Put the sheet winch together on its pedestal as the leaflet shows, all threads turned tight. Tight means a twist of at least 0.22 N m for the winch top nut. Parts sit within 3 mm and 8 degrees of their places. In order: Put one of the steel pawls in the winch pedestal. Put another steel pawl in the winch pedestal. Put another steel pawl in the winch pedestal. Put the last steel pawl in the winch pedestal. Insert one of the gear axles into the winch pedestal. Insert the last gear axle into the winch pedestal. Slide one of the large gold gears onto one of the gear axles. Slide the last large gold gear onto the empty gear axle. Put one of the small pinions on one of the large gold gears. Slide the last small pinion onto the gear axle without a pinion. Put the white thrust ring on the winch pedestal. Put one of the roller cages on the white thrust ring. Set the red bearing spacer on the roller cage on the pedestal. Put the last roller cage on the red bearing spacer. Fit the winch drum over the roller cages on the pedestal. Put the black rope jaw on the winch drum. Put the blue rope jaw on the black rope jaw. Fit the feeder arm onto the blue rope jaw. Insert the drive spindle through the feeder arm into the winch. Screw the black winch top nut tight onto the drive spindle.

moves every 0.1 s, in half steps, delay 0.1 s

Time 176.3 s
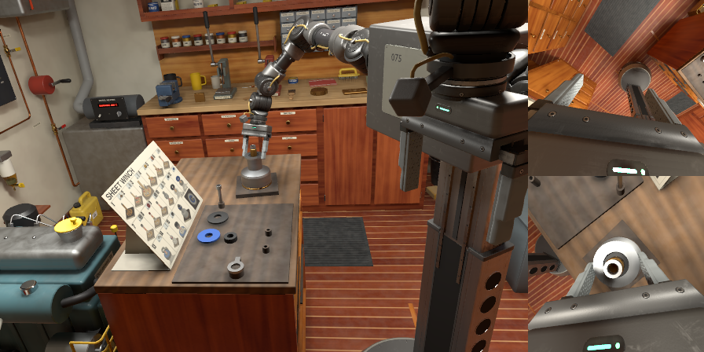C526 R475658613480591463412500547075e534548628 L545559342500600500461500592110e607484355

hold
hold
hold
R500496500
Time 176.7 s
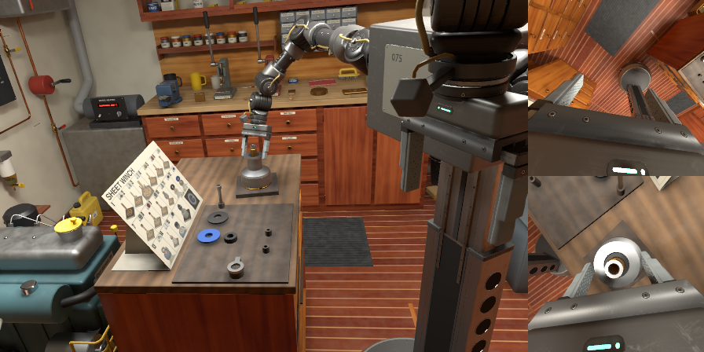C526 R476658613480591463412500547083e534548628 L545559342500600500461500592110e607484355

R500486500
R495478491
R487474474501500499500
R473478448503500497500
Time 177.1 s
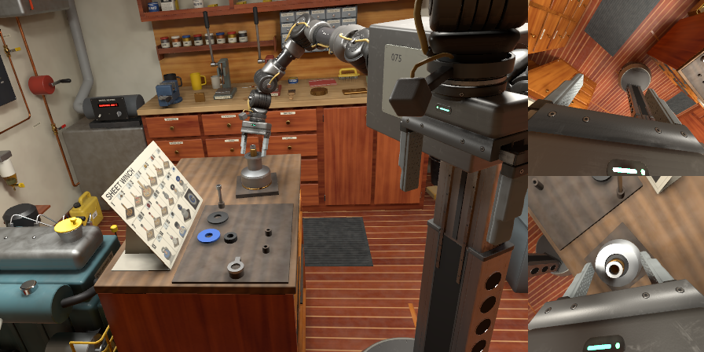C526 R474654611480591463412500547083e535546628 L545559342500600500461500592110e607484355

R457484425504500499510
R449494408
R445502404503500497500
R446510405503500497500
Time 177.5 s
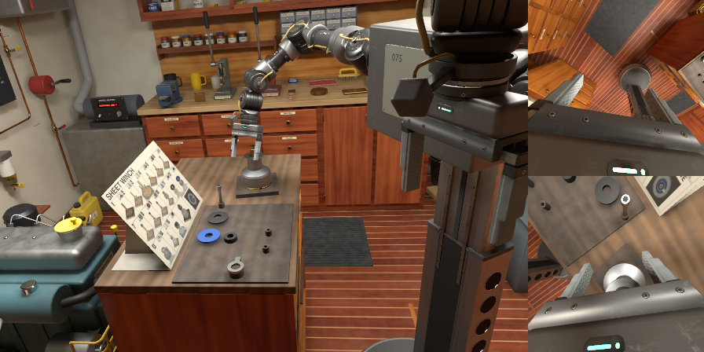C526 R465653593481592465412500547093e529552626 L545559342500600500461500592110e607484355

R448514406504500499500
R449520408
R448526406501500499500
R449536411503500497500
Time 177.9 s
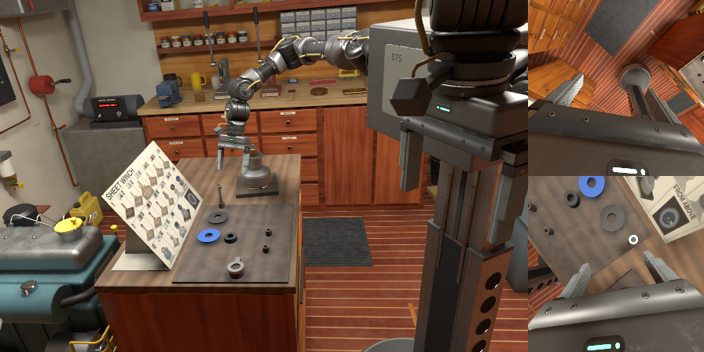C526 R454657573482593467412500547093e517564618 L545559342500600500461500592110e607484355

R450544412504500499500
R454554419
R461562429503500500500e447550438
R471566445
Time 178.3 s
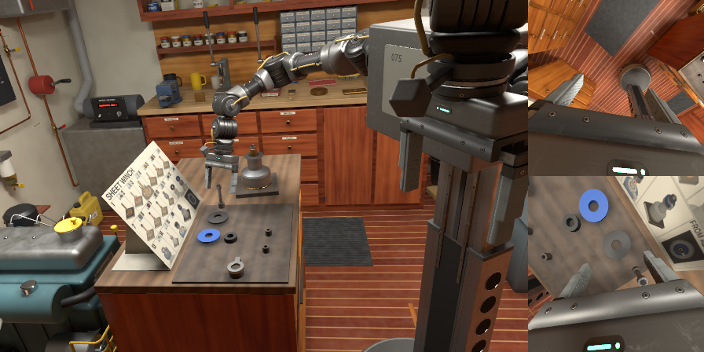C526 R444668556483594469412500547093e505577605 L545559342500600500461500592110e607484355

R481562465501500499500
R491552484
R496536493
R500520500
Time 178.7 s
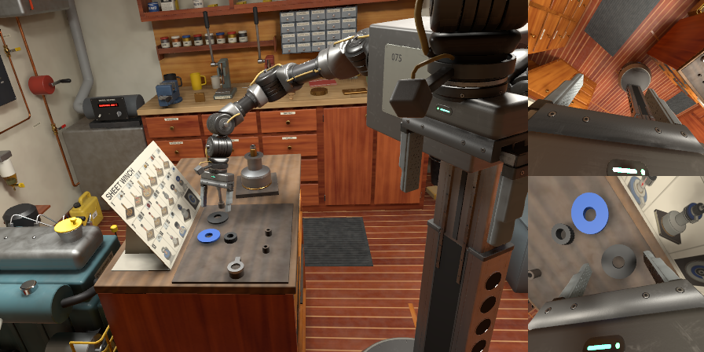C526 R441679551484594470412500547093e500584598 L545560342500600500461500592110e607484355

hold
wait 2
R500500500
hold
hold
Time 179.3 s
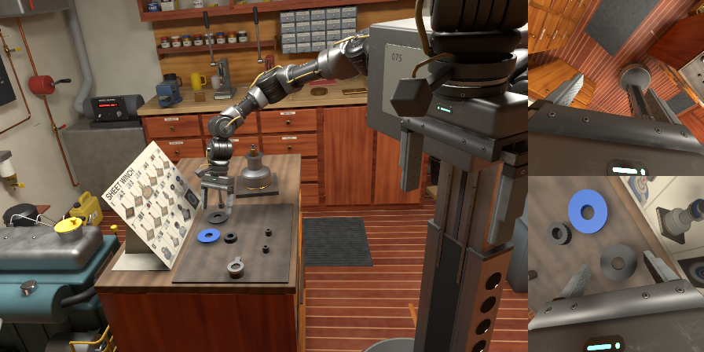C526 R442680551484594470412500547093e500584597 L545559342500600500461500592110e607484355

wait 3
R500500500
hold
hold
R501512501
R500522503
R500528503
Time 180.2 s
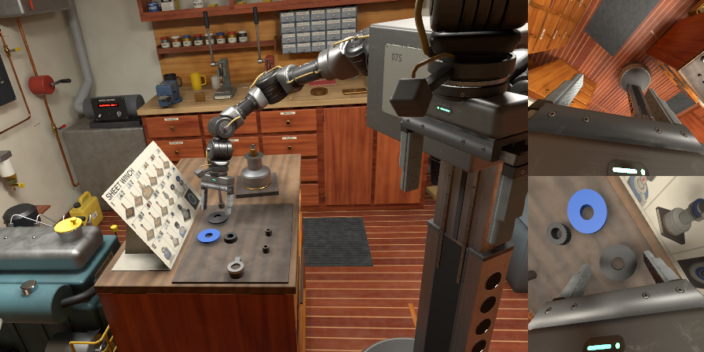C526 R442682551484594470412500547093e500586597 L545559342500600500461500592110e607484355

R500526500
R500522500
R500512500
R500504500
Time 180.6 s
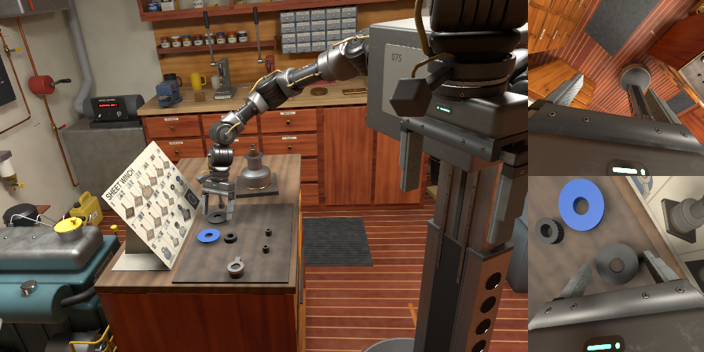C526 R441687552484594470412500547093e500588595 L545559342500600500461500592110e607484355

hold
R500500500501500501469
hold
R500500500500500500500
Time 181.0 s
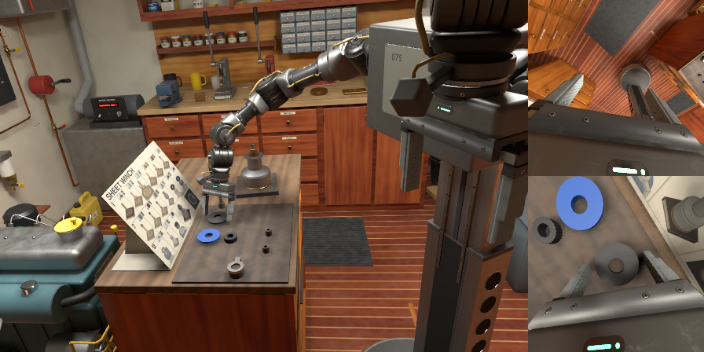C526 R441687551484594470412499547091e500588595 L545559342500600500461500592110e607484355

hold
hold
hold
R500498500
R500484500
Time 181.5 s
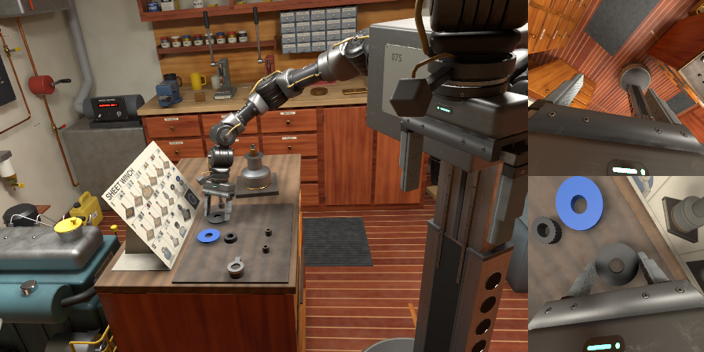C526 R441687552484594470412500547075e500588595 L545559342500600500461500592110e607484355

R501464501
R504436504
R507414510
R509400519
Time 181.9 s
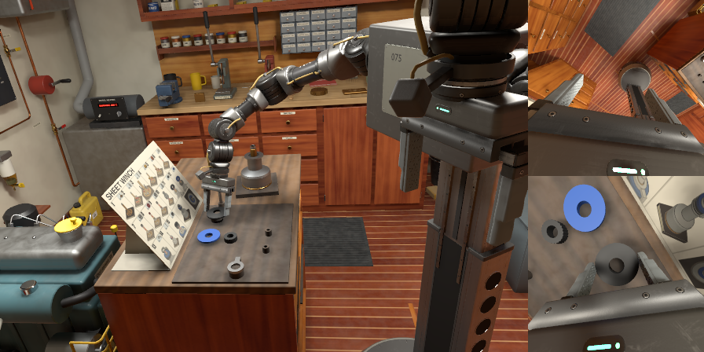C526 R442678552483594470412500547075e501581600 L545560342500600500461500592110e607484355

R518400527
R523402539
R528406548
R534416559
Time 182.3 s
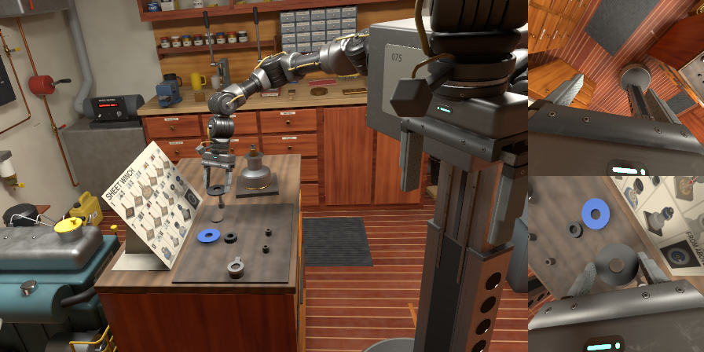C526 R445657559483594470412499547075e508569610 L545559342500600500461500592110e607484355

R539424568
R544440576
R546448581
R548460586
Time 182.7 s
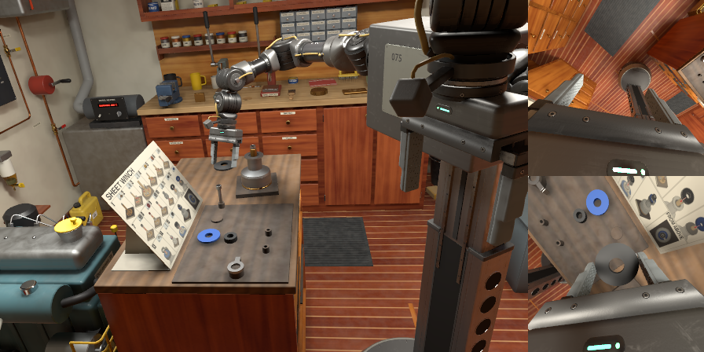C526 R454642574483594470412499547075e520557621 L545559342500600500461500592110e607484355

R551472589
R551482592
R554490595
R554500592
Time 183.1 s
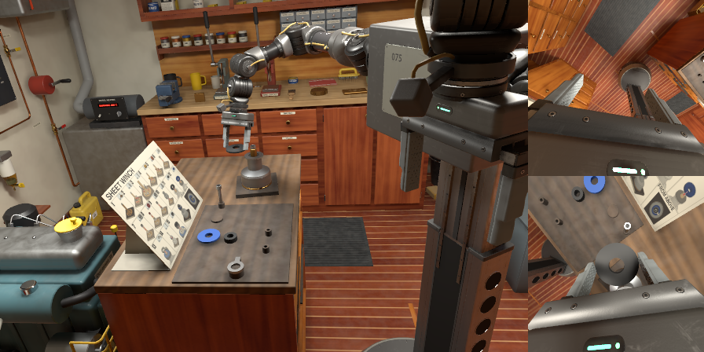C526 R464636593484594470412500547075e533547627 L545559342500600500461500592110e607484355

R550510585e546472514
R539518571
R531524556
R519526535
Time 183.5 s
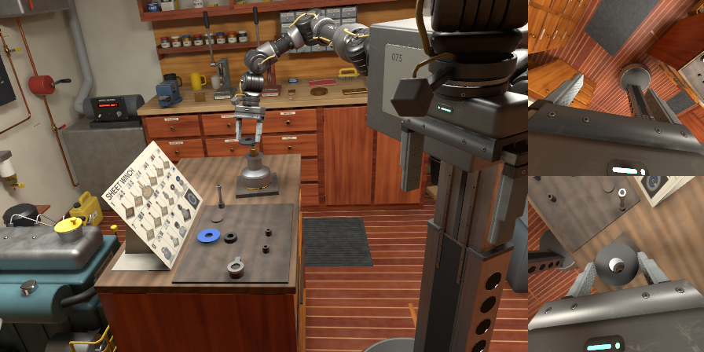C526 R474639610484594470412500547075e540542630 L545559342500600500461500592110e607484355

R507522516
R501512504
hold
R501500499
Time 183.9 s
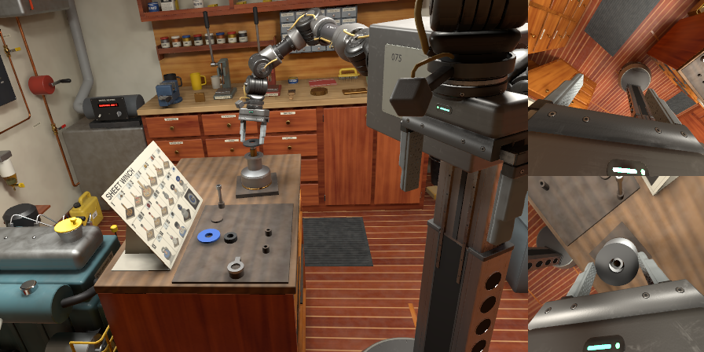C526 R475643613484594470412500547075e540543630 L545559342500600500461500592110e607484355

hold
hold
hold
R499502499
R497506497
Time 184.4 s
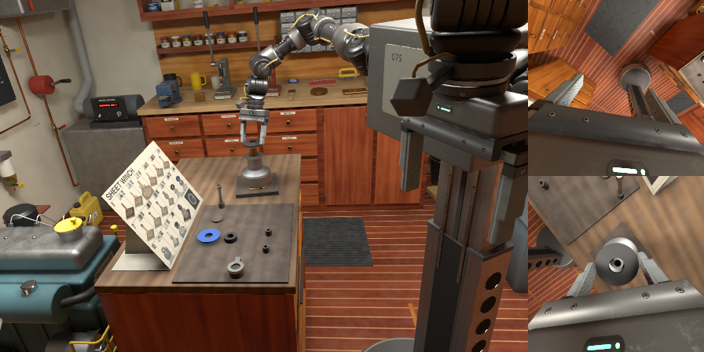C526 R475643613484594470412500547075e540543630 L545559342500600500461500592110e607484355

R499512499
R500518500
R501520501
R500520500
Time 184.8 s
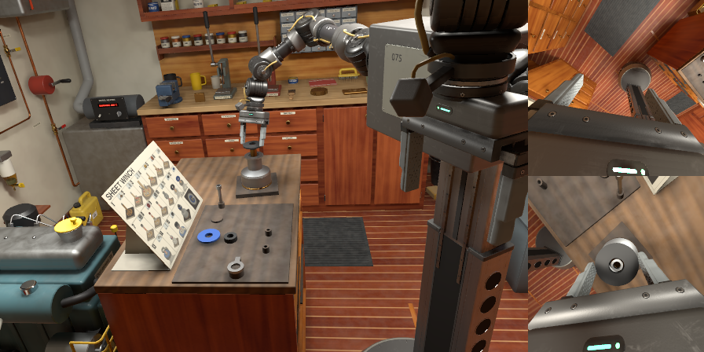C526 R475646613484594470412500547075e538544629 L545559342500600500461500592110e607484355

R500520500
R500520500
R500516500
R500512500
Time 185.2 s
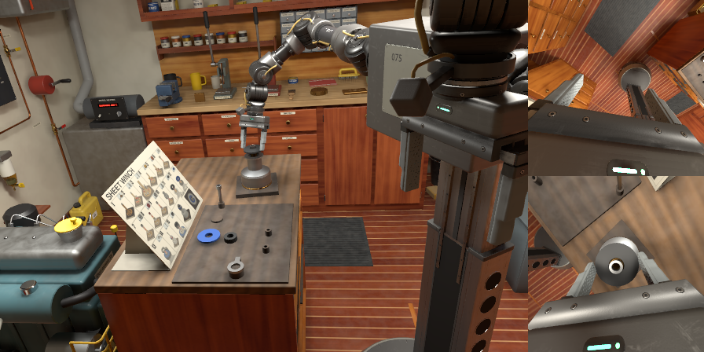C526 R475650613484594470412500547075e537546629 L545559342500600500461500592110e607484355

R500514500
R500520500
R501518499
R500512497
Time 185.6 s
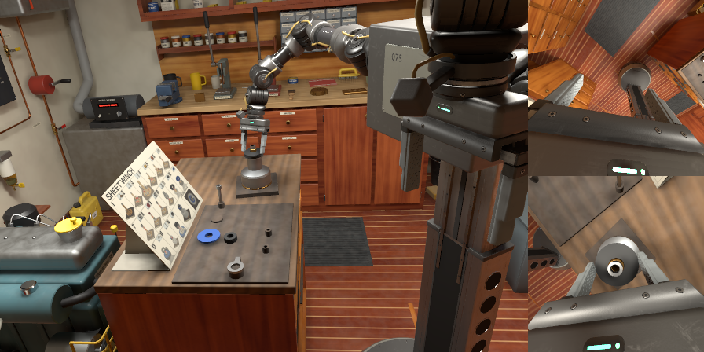C526 R475654613484594470412500547075e535547628 L545559342500600500461500592110e607484355

R500506500
R500502500
hold
hold
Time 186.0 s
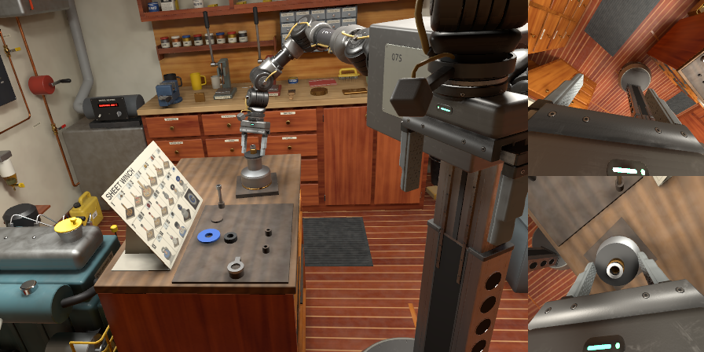C526 R475655613484594470412500547075e535548628 L545559342500600500461500592110e607484355

R500502500500500500510
R500502500500500500509
hold
hold
R500498500
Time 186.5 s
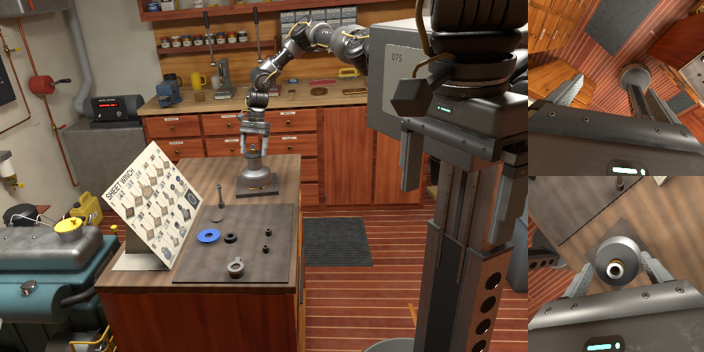C526 R475655613484594470412500547084e535548628 L545559342500600500461500592110e607484355

R500486497
R496476490
R485478467500504500500
R475488441500508500500
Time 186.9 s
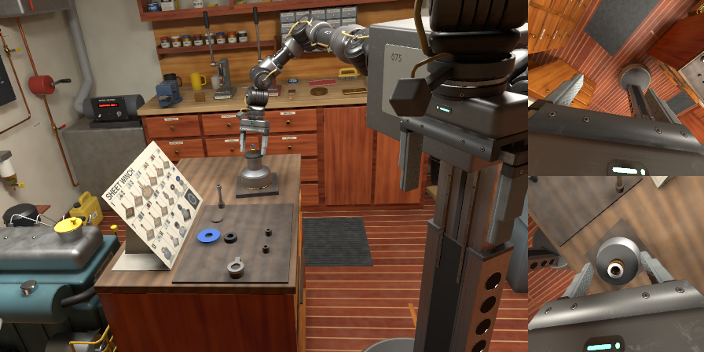C526 R474652611483594470412500547084e536547628 L545559342500600500461500592110e607484355

R463498417500508500500
R454506401500508500509
R451512395500508500500
R452518394500508500500
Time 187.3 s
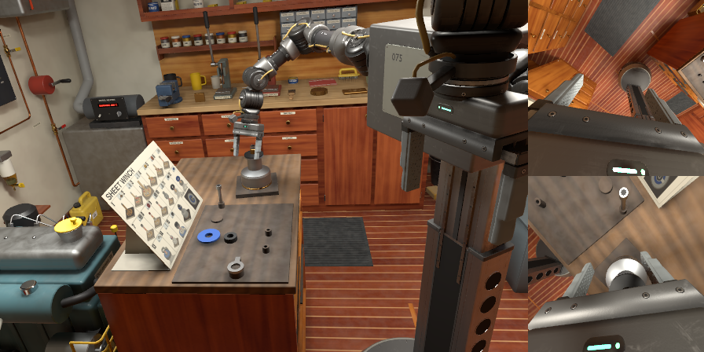C526 R466652593482594471415500553088e528553626 L545559342500600500461500592110e607484355

R454520398500508500500
R454522395500508500500
R455524397500508500500
R454526398500508500500
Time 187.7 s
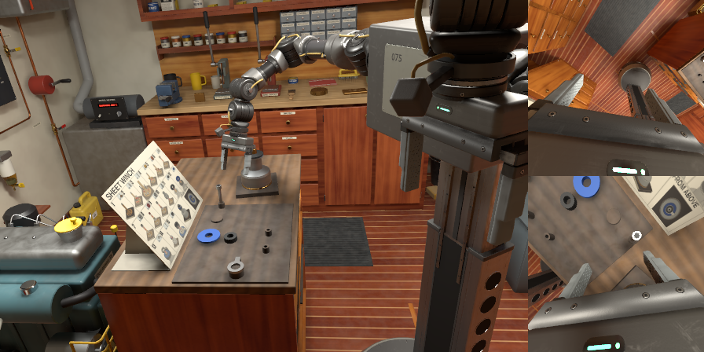C526 R457656571480594472418500558093e516564618 L545559342500600500461500592110e607484355

R454530398500508500500e435548443
R455532400500508500500e434542436
R456534401500508500500
R458538402500508500500
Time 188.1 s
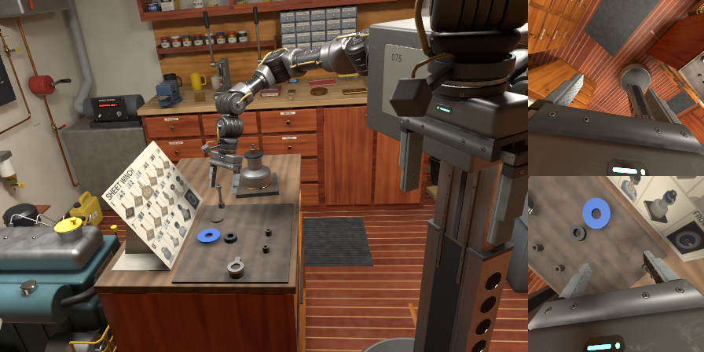C526 R447663549479594473422500562093e502574604 L545559342500600500461500592110e607484355

R458544402500508503500
R459550410500508503500
R468552428500508500500
R476550446500506500500
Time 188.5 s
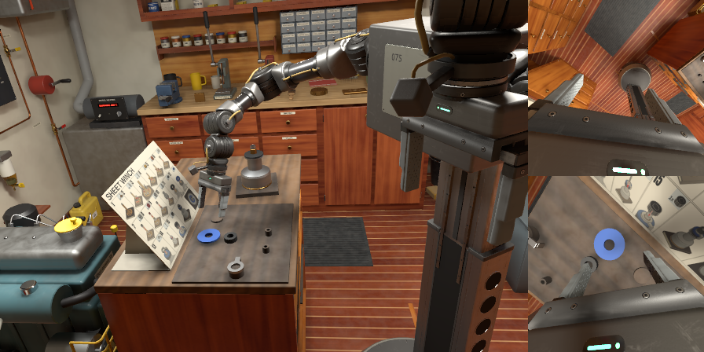C526 R439673530477594474426500567093e492584587 L545559342500600500461500592110e607484355

R487540471
R495530486
R500514497
hold
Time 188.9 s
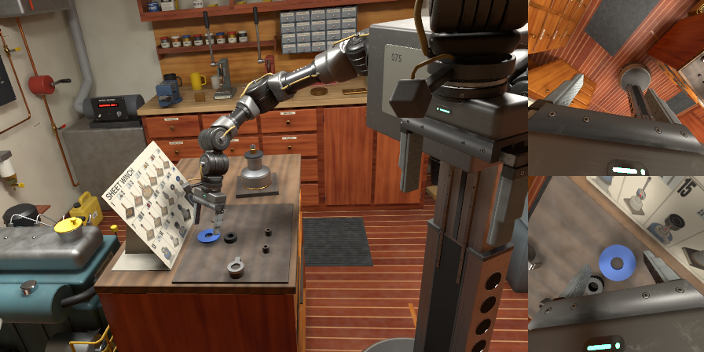C526 R436681523477594475427500568093e491588581 L545559342500600500461500592110e607484355

hold
hold
hold
R501512501
